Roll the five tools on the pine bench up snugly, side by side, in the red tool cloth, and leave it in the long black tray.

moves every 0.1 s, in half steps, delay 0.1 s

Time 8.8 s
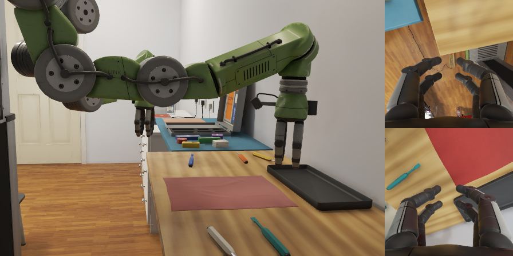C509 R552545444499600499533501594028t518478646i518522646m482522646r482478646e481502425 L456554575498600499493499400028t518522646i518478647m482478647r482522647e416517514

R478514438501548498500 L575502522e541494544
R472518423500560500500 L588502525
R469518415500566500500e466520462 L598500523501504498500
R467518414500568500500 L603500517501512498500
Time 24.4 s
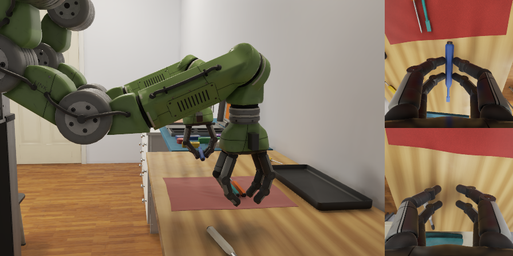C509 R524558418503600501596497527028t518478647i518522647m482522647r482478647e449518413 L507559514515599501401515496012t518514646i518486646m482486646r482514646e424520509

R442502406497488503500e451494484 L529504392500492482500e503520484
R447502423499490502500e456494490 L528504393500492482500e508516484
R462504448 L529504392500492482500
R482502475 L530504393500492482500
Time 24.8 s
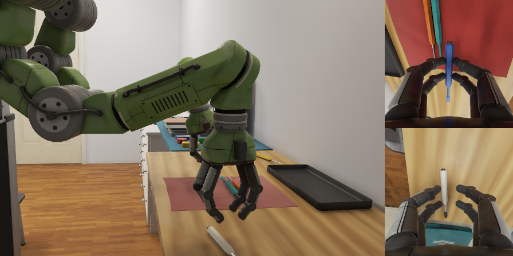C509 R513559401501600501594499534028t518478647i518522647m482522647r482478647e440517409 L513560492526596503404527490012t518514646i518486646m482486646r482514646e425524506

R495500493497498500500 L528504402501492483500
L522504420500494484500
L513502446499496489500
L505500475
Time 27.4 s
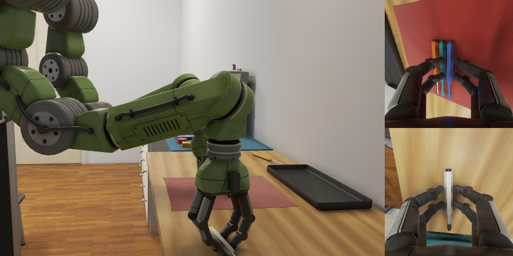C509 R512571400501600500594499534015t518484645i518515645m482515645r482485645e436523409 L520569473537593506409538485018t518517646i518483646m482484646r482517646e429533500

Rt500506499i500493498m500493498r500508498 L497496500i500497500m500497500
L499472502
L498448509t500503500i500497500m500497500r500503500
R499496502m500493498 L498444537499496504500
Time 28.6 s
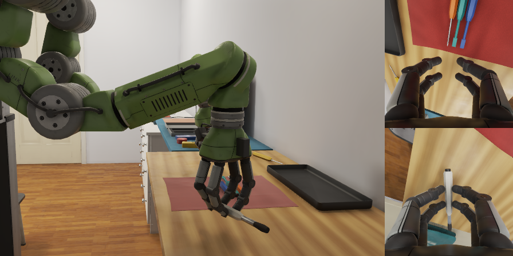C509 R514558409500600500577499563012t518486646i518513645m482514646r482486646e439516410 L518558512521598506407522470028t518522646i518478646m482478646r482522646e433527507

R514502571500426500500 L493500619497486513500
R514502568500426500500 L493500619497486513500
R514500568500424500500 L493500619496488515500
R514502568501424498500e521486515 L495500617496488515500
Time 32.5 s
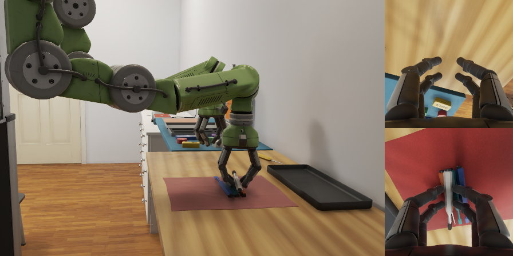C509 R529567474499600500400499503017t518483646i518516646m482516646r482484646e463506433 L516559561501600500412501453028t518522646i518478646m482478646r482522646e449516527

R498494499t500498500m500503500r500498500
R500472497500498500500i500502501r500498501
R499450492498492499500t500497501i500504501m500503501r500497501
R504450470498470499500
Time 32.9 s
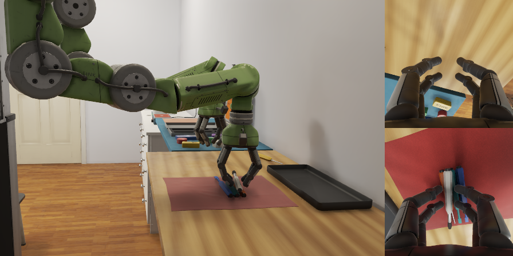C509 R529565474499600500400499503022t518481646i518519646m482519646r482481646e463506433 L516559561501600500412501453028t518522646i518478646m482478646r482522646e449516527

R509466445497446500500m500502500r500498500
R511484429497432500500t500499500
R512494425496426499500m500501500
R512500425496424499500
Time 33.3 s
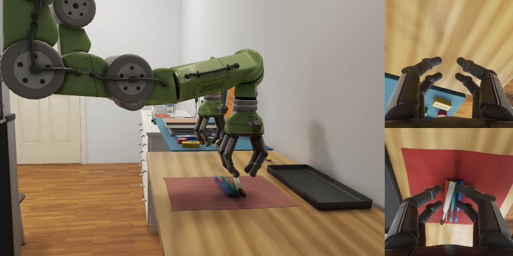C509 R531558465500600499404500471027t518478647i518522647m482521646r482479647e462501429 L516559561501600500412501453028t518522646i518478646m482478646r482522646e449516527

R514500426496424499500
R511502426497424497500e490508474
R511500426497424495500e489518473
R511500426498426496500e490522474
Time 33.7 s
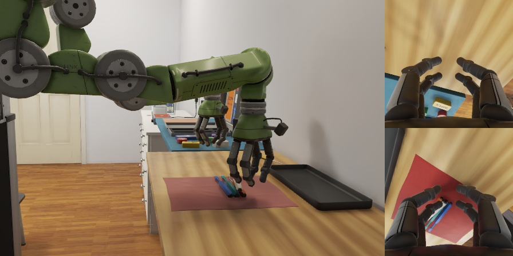C509 R534558450503600498433500426028t518478647i518522647m482522647r482478647e460501423 L516559561501600500412501453028t518522646i518478646m482478646r482522646e449517527

R514498426498426496500e495514475 Le503492500
R512502425497424497500e495512475
R513500428498426496500e496508476
R508502437498436496500e496506479
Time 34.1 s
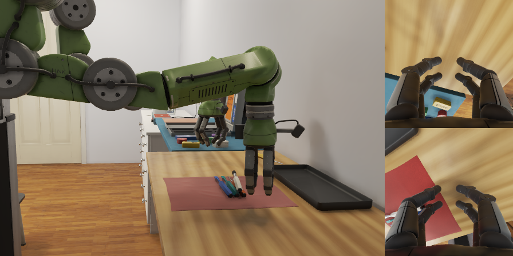C509 R537558435507600499479500402028t518478647i518522647m482522647r482478647e458504418 L516559561501600500412501453028t518522646i518478646m482478646r482522646e449516527

R506498451500450497500e498500483
R503500471500470497500
L498498499
hold
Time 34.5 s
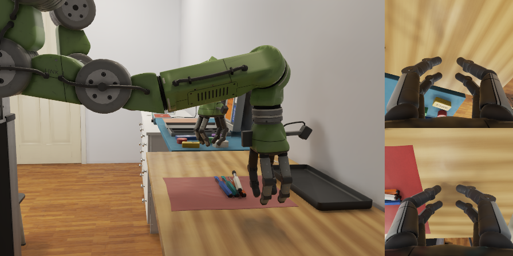C509 R538558425509600501516500401028t518478647i518522647m482522647r482478647e457505414 L516559561501600500412501453028t518522646i518478646m482478646r482522646e449516527

R499498502
B501500500
B508499501
B520498502
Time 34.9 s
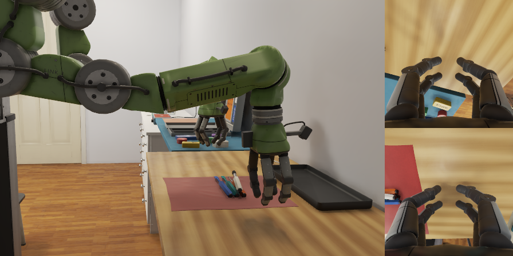C509 R539558425509600501516500401028t518478647i518522647m482522647r482478647e457505414 L516559561501600500412501453028t518522646i518478646m482478646r482522646e449516527

B532496503
B540495503
B541495503
B535496503
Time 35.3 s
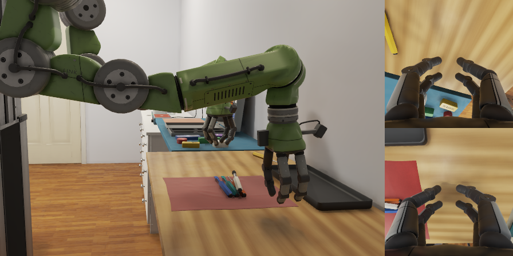C509 R549558426509600501517500401028t518478647i518522647m482522647r482478647e468505415 L526559562501600500412501453028t518522646i518478646m482478646r482522646e460516528

B522497502
hold
hold
hold
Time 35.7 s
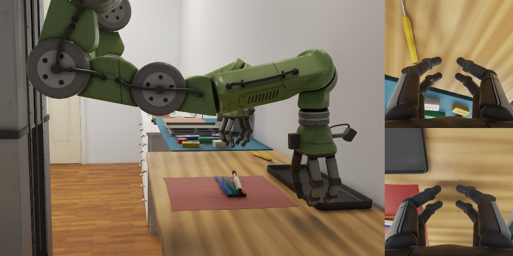C509 R562559427508600501517500402028t518478647i518522647m482522647r482478647e478505416 L537560564500600500412500452028t518522646i518478646m482478646r482522646e469516528

hold
hold
hold
hold
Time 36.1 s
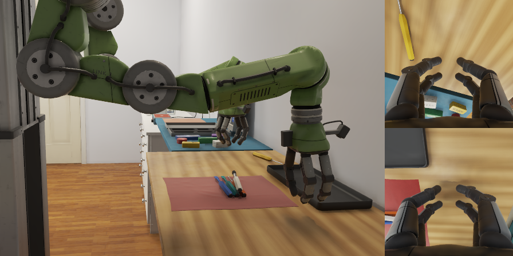C509 R559558427509600501517500402028t518478647i518522647m482522647r482478647e478505416 L535559563501600500412501452028t518522646i518478646m482478646r482522646e469516529

R494496498500500500500
hold
hold
L517498501
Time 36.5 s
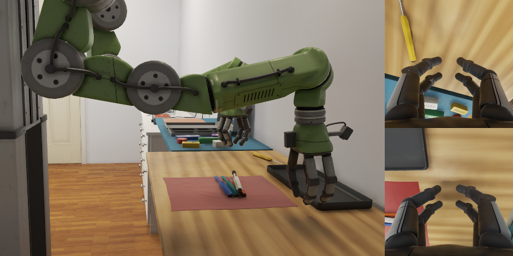C509 R560558427509600501517500402028t518478647i518522647m482522647r482478647e478505416 L536559563501600500412501452028t518522646i518478646m482478646r482522646e469516528

L540500504
L563500508500502500500
L576500508
L583496509
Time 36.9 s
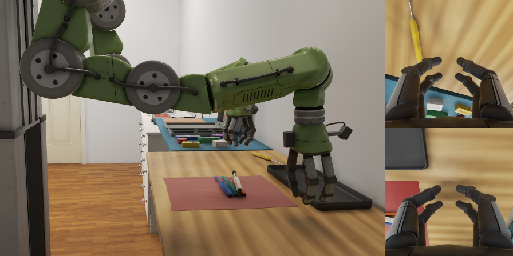C509 R560559427508600501517500402028t518478647i518522647m482522647r482478647e479505416 L543559564500600500412500453028t518522646i518478646m482478646r482522646e475514531

L582496507
L567496506501502498500
L550496505
L527496502
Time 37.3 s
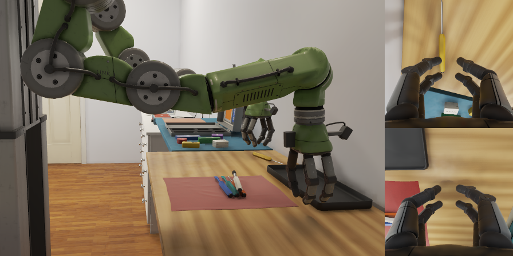C509 R560558427509600501517500402028t518478647i518522647m482522647r482478647e478505416 L559559566499600500412499453028t518522646i518478646m482478646r482522646e489506535

hold
hold
hold
hold
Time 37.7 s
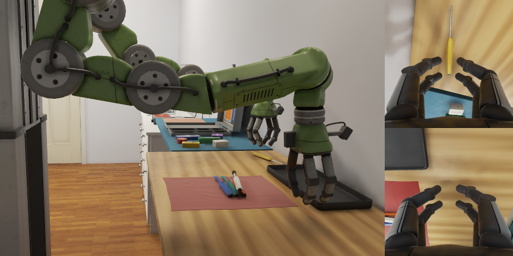C509 R560558427509600501517500402028t518478647i518522647m482522647r482478647e478505416 L563559566500600500411500454028t518522646i518478646m482478646r482522646e492504535

L499516494
L502532491
L500542490
L499542494
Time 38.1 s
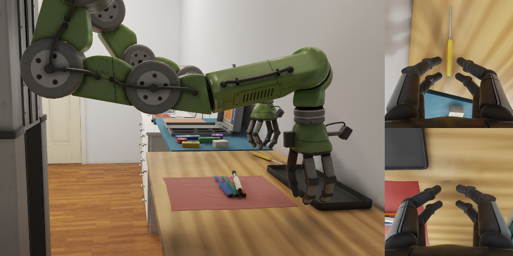C509 R560558427508600501517500402028t518478647i518522647m482522647r482478647e478505416 L563562566500600500411500454028t518522646i518478646m482478646r482522646e492505535

L497542497
L497534497t500498500i500502500m500502500r500498500
L497518497t500492500i500508500m500508500r500492500
Lt500496500i500503500m500503500r500497500
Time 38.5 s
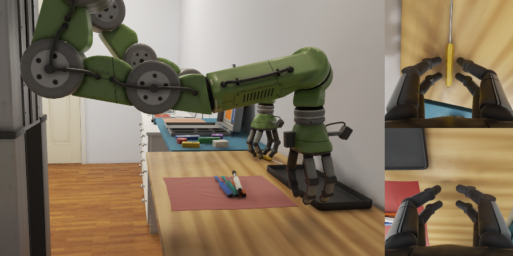C509 R560558427508600501517500402028t518478647i518522647m482522647r482478647e478505416 L563571565500600500411500454028t518522646i518478646m482479646r482522646e492508535

Lt500496499i500506498m500506498r500494498
Lt500494498i500510497m500510497r500490497
Lm500509497
L497502500r500493498
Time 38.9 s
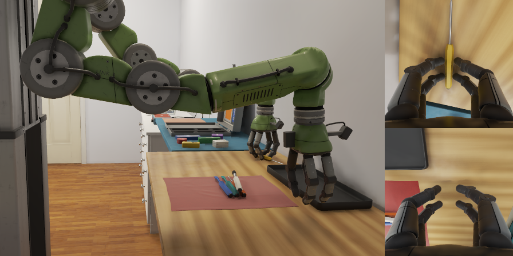C509 R560558427509600501517500402028t518478647i518522647m482522647r482478647e478505416 L563571565500600500411500453015t518516646i518485645m482485645r482515645e492508534

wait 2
L497496500t500497499i500504498m500505498r500494498
L497486500
L498462499
L497440495500504500500
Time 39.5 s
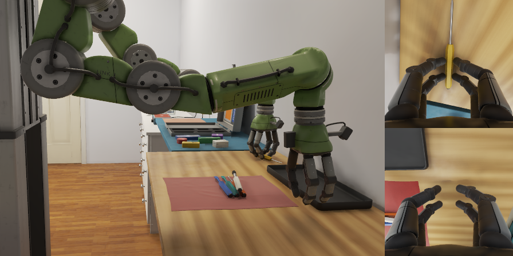C509 R560559427508600501517500402028t518478647i518522647m482522647r482478647e478505416 L563570565500600500411500454013t518515646i518487645m482486645r482514645e492508534

L486436476499526502500
L477448455497548503500
L471472440499566504500
L469490433498574506500
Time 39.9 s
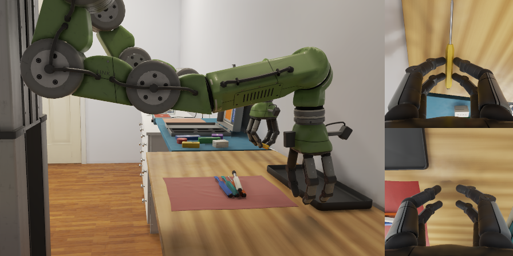C509 R560558427508600501517500402028t518478647i518522647m482522647r482478647e478505416 L561559559500600499403500474013t518515646i518487645m482486645r482514645e490507532

L466500431499578507500
L468500432499578507500
L466502431499578507500
L466502431501578506500
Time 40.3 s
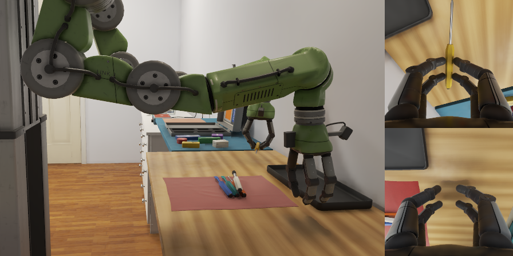C509 R560558427508600501517500402028t518478647i518522647m482522647r482478647e478505416 L554558546496600501404496528013t518515646i518487645m482486645r482514645e484509525

L466502431501578506500i500504499
L469502431502576507500
L469502431503576505500
L468502432503576505500i500505499
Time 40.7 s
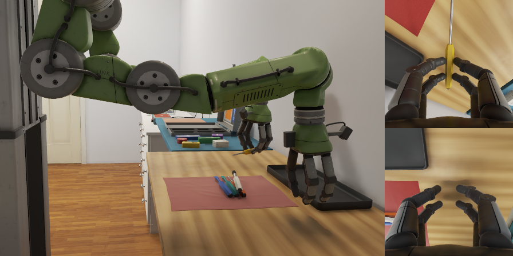C509 R560558427508600501517500402028t518478647i518522647m482522647r482478647e478505416 L548559532494600505432493573013t518515646i518486645m482486645r482514645e477511517

L465502432502578504500
L465502432502576504500
L466502431503576503500
L468500432505576504500
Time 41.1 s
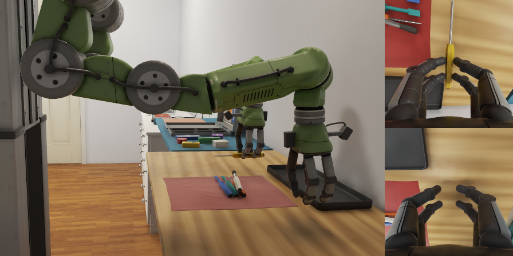C509 R560558427508600501517500402028t518478647i518522647m482522647r482478647e478505416 L541559518496599510481490598013t518515646i518487646m482486645r482514645e469512511

L466502434506576502500m500505499
L466502434504576501500
L466502434503576500500
L466500434503576500500i500505498
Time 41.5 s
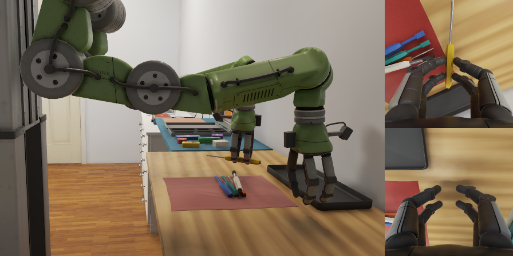C509 R560559427508600501517500402028t518478647i518522647m482522647r482478647e479505416 L535560505503599514534486593013t518515646i518487646m482486646r482514645e459513506

L466502434503576500500
L466502434503576500500
L466502434503576497500
L465502435503576497500
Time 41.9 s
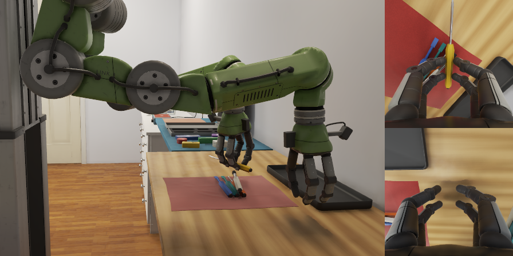C509 R560558427508600501517500402028t518478647i518522647m482522647r482478647e479505416 L529560491511599513577483561013t518515646i518487646m482486646r482514645e450514504

L465502435503576497500
Re502502501 L467500437503574497500e465490505
Re502504501 L472502446500564497500e472488506
L477500458498550499500m500506498
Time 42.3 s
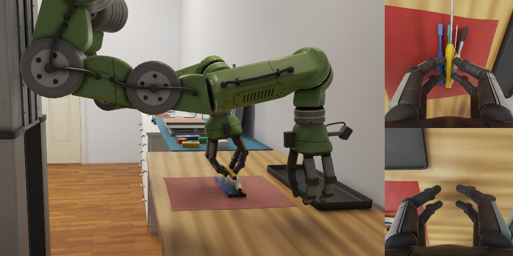C509 R560558427508600501517500401028t518478647i518522647m482522647r482478647e479505416 L522561478519598507597480513013t518515646i518487646m482486646r482514645e442514505

L485502477498528499500r500495498
hold
hold
hold
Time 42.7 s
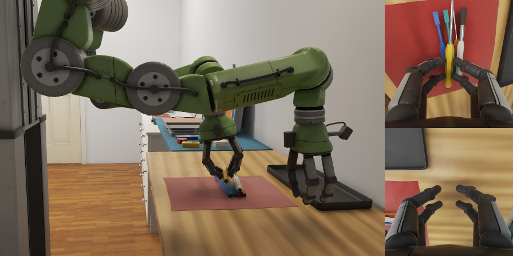C509 R560558427508600501517500402028t518478647i518522647m482522647r482478647e479505416 L520561473521598503598480496013t518515646i518487646m482486646r482514645e439513506

L500498500500500500500m500505498
R497498503 L500500500
R495498519499500507500 L497510500
R493498541497500513500 L497522500
R490498566495502522500 L499528502
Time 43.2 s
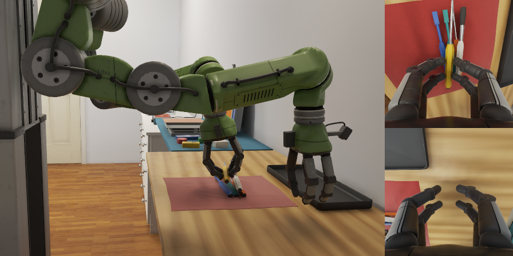C509 R560559428507600501517500402028t518478647i518522647m482522647r482478647e480505416 L520562473520598503598480496013t518515646i518487646m482486646r482514645e439514505

R486498584496502527500 L500526503t500498499i500504498m500504498r500496498
R484498593496502530500 L497516503t500499500i500501500m500501500r500499500
R483498590496502530500 L497500500t500501500i500499500m500499500r500501500
R486496574497502526500 L497474500t500501500i500498500m500499500r500501500
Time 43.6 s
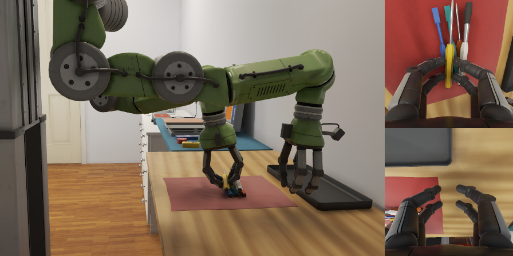C509 R557559444489599498516500401028t518478647i518522647m482522647r482478647e490499424 L520567474520598503598480496013t518515646i518487645m482486646r482514645e439516506

R487496554498502519500e540488533 L502452504499506502500i500500499r500500499
R492498529500500510500 L515452520495528506500t500503500i500496500m500496500r500503500e517492498
L532466537491550511500t500505501i500493501m500493501r500506501e533496498
L543482548490564512500e550492499
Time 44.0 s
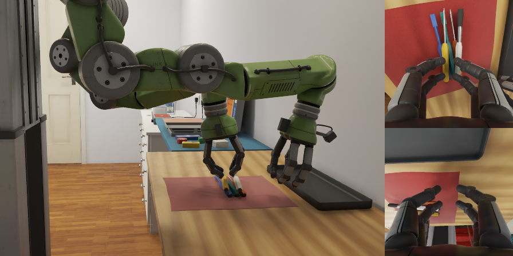C509 R554558456474597495515499401028t518478647i518522647m482522647r482478647e498496431 L521560475519598500598481489016t518517646i518485645m482485646r482515645e440514505

L549492550489570514500r500505501e567486500
Re501502498 L549500550492572516500t500502500e578478502
L549500550495572516500m500499500
L549500550496572517500i500499500
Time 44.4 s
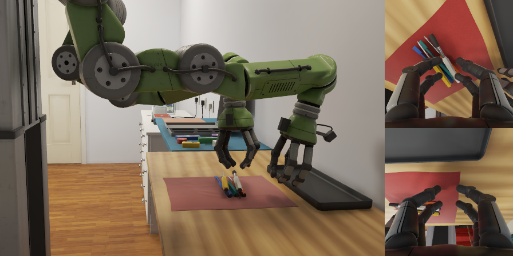C509 R555558456475597496516500401028t518478647i518522647m482522647r482478647e498496431 L531558485505599486583488446026t518521647i518479646m482479647r482521646e453511506

L549500550499572517500
L548500549502572517500
L545500547503570515500
L540498540504560514500e583462503
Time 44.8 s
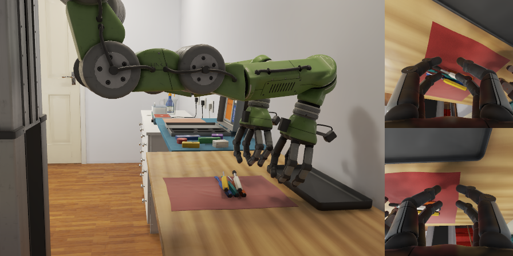C509 R555558456475597496516500401028t518478647i518522647m482522647r482478647e498496431 L541558495485598487548496412028t518522646i518478646m482478647r482522646e473501507

Re504500501 L530498530504548511500e564484501
L515498517503528505500
hold
hold
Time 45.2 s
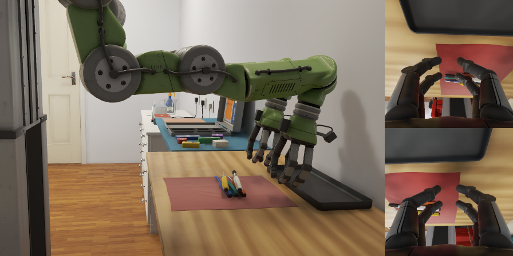C509 R555558456475597496516500401028t518478647i518522647m482522647r482478647e498496431 L547558502474596496516500401028t518522646i518478646m482478647r482522646e486495507

hold
hold
hold
L500502500
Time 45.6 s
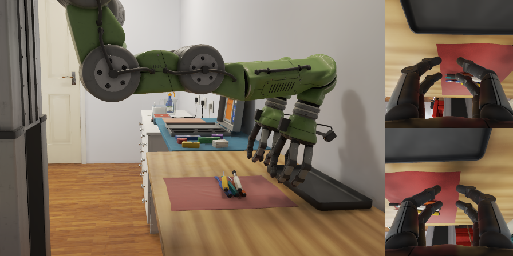C509 R554558456475597496516500401028t518478647i518522647m482522647r482478647e498496431 L547558502474597496515500401028t518522646i518478646m482478647r482522646e486495507

R499500502
hold
hold
hold
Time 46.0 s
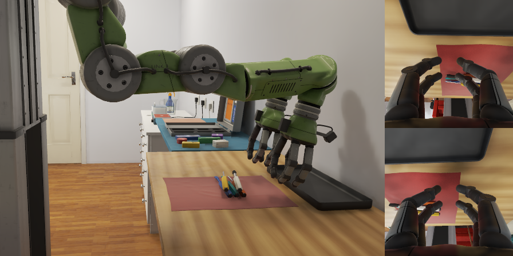C509 R555559456474597496516500401028t518478647i518522647m482522647r482478647e498496431 L547559502474597496515500401028t518522646i518478646m482478647r482522646e486495507

R500516500t500497500i500503500m500503500r500497500 L500514500t500503500i500497500m500497500r500503500
R502532501 L501532498
R502542501 L501542498m500497500
R502540501 L500542500
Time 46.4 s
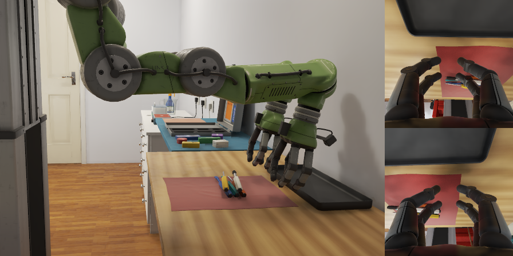C509 R555562456474597496516500401032t518476647i518524647m482524647r482476647e499498431 L547562502474596496515500401032t518524646i518476646m482477647r482524646e487497507

R499538502 L497538500
R497530500 L497530500
R496518499 L497516500
Rt500503500i500497500m500497500r500503500 L497506500t500498500i500502500m500503500r500498500
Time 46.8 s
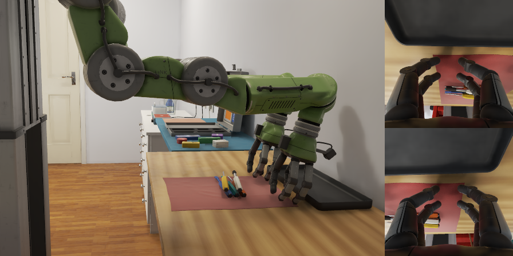C509 R555570456474596496516500401034t518475647i518525647m482525647r482475647e499502431 L548570502474596496515500401034t518525646i518475646m482475647r482525646e487501507

R497506500t500505500i500495500m500494500r500505500 L497506497t500496500i500504500m500505500r500496500
R497506503
Rt500506500i500495500m500494500r500505500 L498506496t500496500i500504500m500505500r500496500
R496506502t500506500i500495500m500494500r500505500 L498506496t500496500i500504500m500505500r500496500
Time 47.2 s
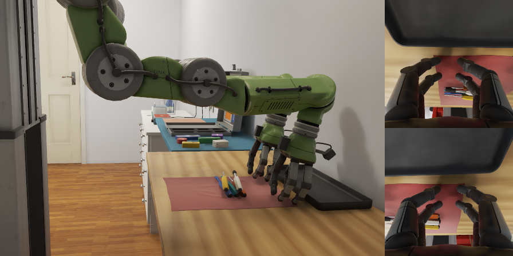C509 R556570457475597496516500401028t518478647i518522646m482520647r482479647e499502431 L548570501475597496515500401030t518523646i518477646m482479647r482522646e487502507

R495506503m500494500r500505500 Lt500496500m500505500r500496500
R495506503t500506500i500495500m500494500r500505500 L497504497t500496500i500504500m500505500r500496500
R496506502t500506500i500495500m500494500r500505500 L497504495t501495500i500504500m500505500r500496500
R496506502t500506500m500494500r500505500 Li500504500m500505500r500496500
